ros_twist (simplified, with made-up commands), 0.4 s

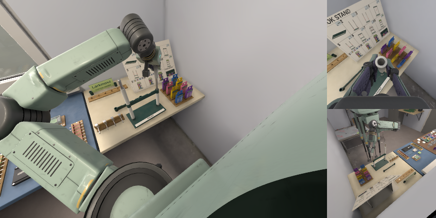R 664 -293 307, 47 -48 -74, -72 -69 -2, 20. Base. Camera 220 -42 591, 53 -35 -77, -56 -83 0

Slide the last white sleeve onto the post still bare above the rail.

twist: {linear: {x: 0.000, y: 0.000, z: -0.164}, angular: {x: 0.00, y: 0.00, z: 0.00}}
gripper: {position: 0.016}
cmd_vel: {linear: {x: 0.000, y: 0.000}, angular: {z: 0.000}}
